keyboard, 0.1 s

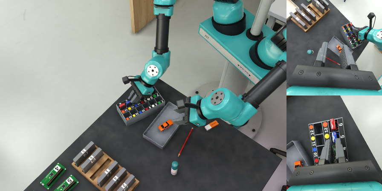R -80 1249 790, -53 79 -31, -49 1 87, 10. L 95 1015 567, -71 68 17, 13 -11 99, 33. Camera 1332, -2 84 54, 100 3 0

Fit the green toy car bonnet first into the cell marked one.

R> r8 x10
